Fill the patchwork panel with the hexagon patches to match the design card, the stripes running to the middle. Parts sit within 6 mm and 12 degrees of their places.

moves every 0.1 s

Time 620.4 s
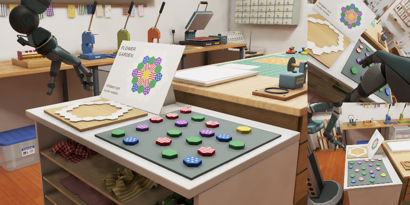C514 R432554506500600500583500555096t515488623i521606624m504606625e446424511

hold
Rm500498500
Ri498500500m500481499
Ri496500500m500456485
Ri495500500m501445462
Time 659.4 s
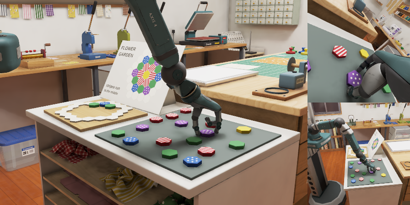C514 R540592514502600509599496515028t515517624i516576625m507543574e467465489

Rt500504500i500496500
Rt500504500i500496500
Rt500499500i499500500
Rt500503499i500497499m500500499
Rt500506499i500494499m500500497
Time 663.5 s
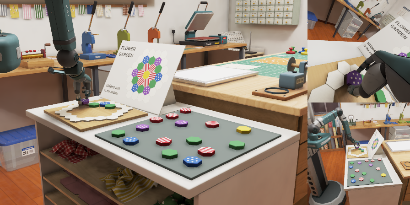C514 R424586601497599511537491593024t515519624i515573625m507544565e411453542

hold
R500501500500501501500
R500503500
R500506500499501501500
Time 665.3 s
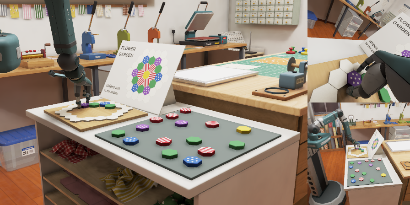C514 R424590601496599510538492592032t515514625i515578625m507545564e411456543

Rt500499500m500499505
Ri500501500m500500506
R500499500m500500506
R500497500m500500505
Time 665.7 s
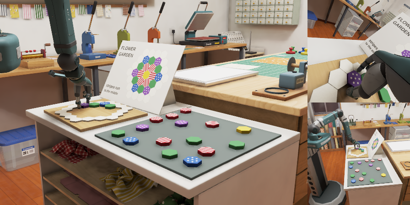C514 R424590601496599510538492592033t515513625i515579625m507544571e411456543

R500491500
R500486499
R500484493
R500486486
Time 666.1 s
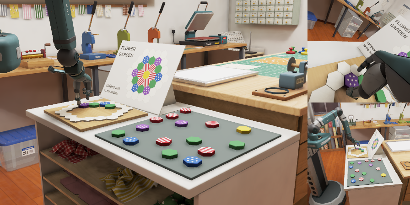C514 R424586601496599510538492592033t515513625i515579625m507544574e411451541

R501491474500501499500
R501496462499502499500
R500500452499502499500
R500501446499502499500
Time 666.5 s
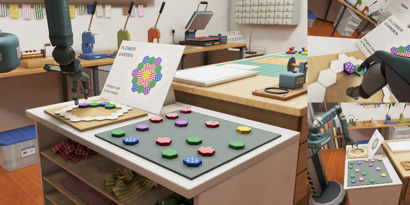C514 R425582585498599510540492591033t515513625i515579625m507544574e413446538

R500500443498503499500
R500500442498503499500
R500501442498503498500
R501501443498503498500
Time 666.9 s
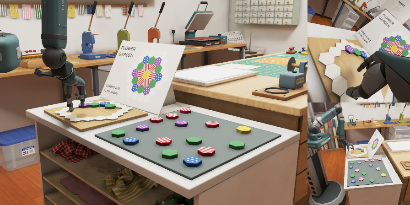C514 R425582561500600508544493590033t515513625i515579625m507544574e418444535

R503501443497504498500
R509501446496505497500
R524500461496506496500
R540500479495507496500
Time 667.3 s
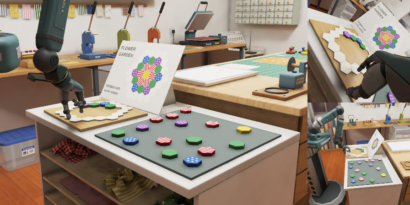C514 R430583540505600503550494586033t515513625i515579625m507544574e428446531

R550501500495506496500
R554500515496504497500
R554499522497503497500
R554499524498502498500
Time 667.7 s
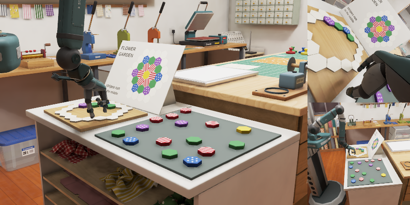C514 R451583545510599497555497583033t515513625i515579625m507544574e436443523

R553499525498502498500
R552499525498502498500
R552499525
R552499525499502499500
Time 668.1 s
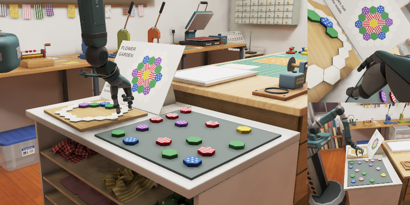C514 R473583556512599494557498582033t515513625i515579625m507544574e440445520

R553500523499502499500
R553499523499501498500
R552499523499501498500
R552499522
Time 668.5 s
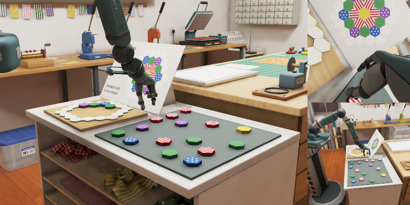C514 R495583567513599492559499581033t515513625i515579625m507544574e445451519

R553500522499502499500
R553500521
R551501520500501498500
R548503518500501498500
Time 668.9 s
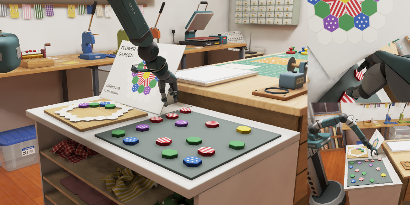C514 R517583576514599490561500579033t515513625i515579625m507544574e451463520

R539508514
R528512510500501499500
R515516505
R506518502
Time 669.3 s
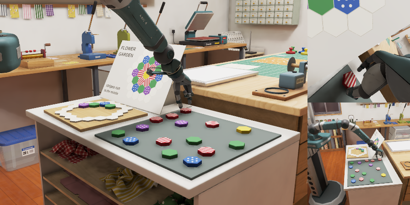C514 R529587581514598489562500579033t515513625i515579625m507544574e454478520

R501515500
R500509500
R500504500
hold
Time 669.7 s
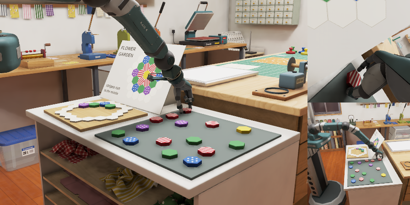C514 R529592581515598489562499578033t515513625i515579625m507544574e454482520

hold
hold
Rt500505500i500495500
hold
Rt500505500i500495500
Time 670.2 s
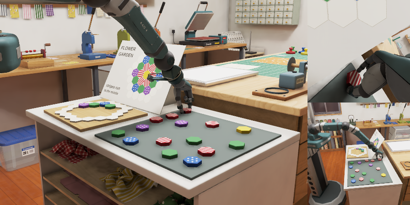C514 R529592581515598490562499578027t515517625i515575625m507544574e454482520

Rt500505500i500495500
hold
Rt500502499i500499500
Rt500506499i500495499m500500498
Ri501494499m500500497
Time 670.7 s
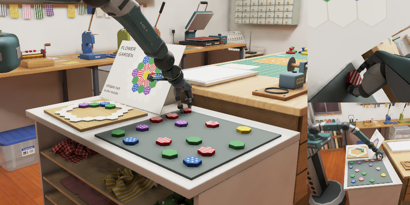C514 R529592581515598490562499578024t515519624i515573625m507544573e454482520

R500500500501501501500t500507499i501493499m500500497
R500500500502504502500m500500497
R501500499503507504500m500500497
R502500499505510506500m500500497
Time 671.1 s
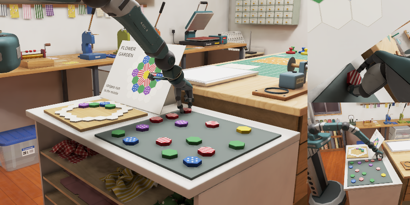C514 R529592581511599491566499575024t515519624i515573625m507544569e454483520

R501500499506511506500
R501500499505509504500m500500497
R501500499503506503500t500503500i500497500m500500499
R500500499502503501500t501500500i500499500m500500501
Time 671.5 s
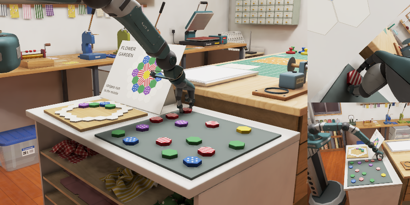C514 R530592581503600497576499565024t515519624i515574625m507544566e455483519

Rt500498500i500502500
R500500499501500498500t500498500i500502500
hold
R500499500501500499500t500505500i500496500m500500506
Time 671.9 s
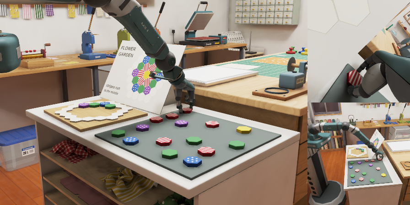C514 R530592581505600499576497565027t515517624i515576625m507544568e455482519

Rt501509499i501492499m500500503
Rt500502500i500498500m499500505
Rt500503499i500496499m500500502
Rt500507499i500493499m500500499
Rm500500497
Rm500500497
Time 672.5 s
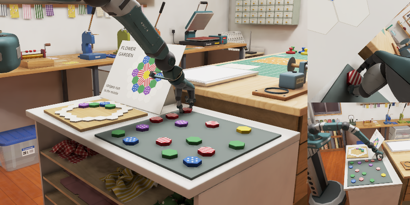C514 R530592581505600499576496565024t515520624i515573625m506544571e455482519

Rm500500497
R500498500m500500497
R500494500m500500497
R499487499
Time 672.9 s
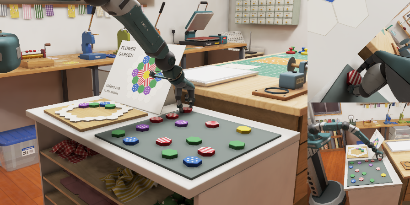C514 R530591581505600499576496565024t515520624i515574625m506544568e455481519

R497480498i501493499m500500497
R490480495
R480485492500499500500
R468492487500498500500
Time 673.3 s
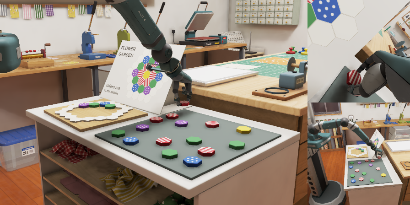C514 R525583579506600500575496565024t515520624i515574625m506544565e454470519

R458497481500498500500
R452499478500498500500
R448500476500498500500
R447501476500498500500
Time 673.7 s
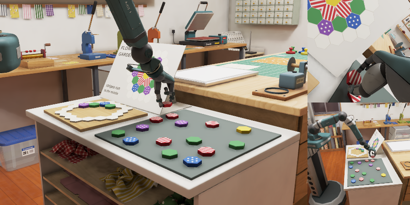C514 R509582571507600500574495567024t515520624i515574625m506544565e449456518

R447501475500497500500
R448501475500497500500
R448501475500497500500
R448501474501497500500
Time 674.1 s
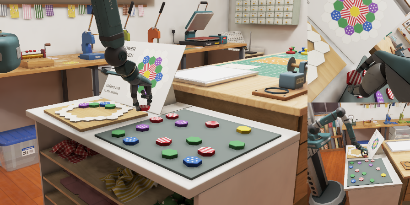C514 R485583558508600501570493571024t515520624i515574625m506544565e444447518

R449500474501497500500
R449501473501497500500
R449501473500496500500
R449501473500496500500
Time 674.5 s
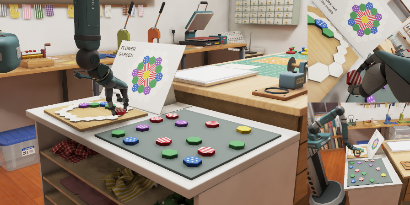C514 R466582548509600503568492573024t515520624i515574625m506544565e441444519

R448501474501495499500
R447501476502494499500
R446501480502492499500
R455501498503490499500
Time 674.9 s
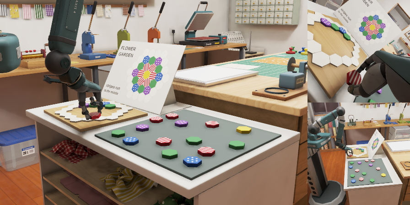C514 R442582536510599506560489579024t515520624i515574625m506544565e437448525

R471501525503488498500
R487501546503488498500
R500501556502491499500
R506500557502493500500
